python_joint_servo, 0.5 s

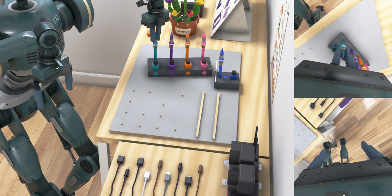R joints 128 50 -101 114 -60 97 -116, 368 -195 1089, 0 0 -100, 0 -100 0, 110. L joints 14 135 -38 124 -57 55 164, 263 464 954, -1 0 -100, 30 95 0, 15. Torso joints 343. Base. Camera 1330 -985 1967, -49 64 -59, 80 60 -1
right.servo_j([2.238, 0.867, -1.760, 1.987, -1.050, 1.698, -2.029])
right.gripper.move(0.110)
left.servo_j([0.239, 2.362, -0.668, 2.165, -1.001, 0.962, 2.871])
left.gripper.move(0.015)
torso.move(0.343)
base.move(0.000, 0.000, 0.000)

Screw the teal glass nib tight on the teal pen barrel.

right.servo_j([2.238, 0.868, -1.760, 1.987, -1.050, 1.698, -2.029])
left.servo_j([0.344, 2.276, -0.683, 2.165, -1.090, 1.058, 2.327])
left.gripper.move(0.011)
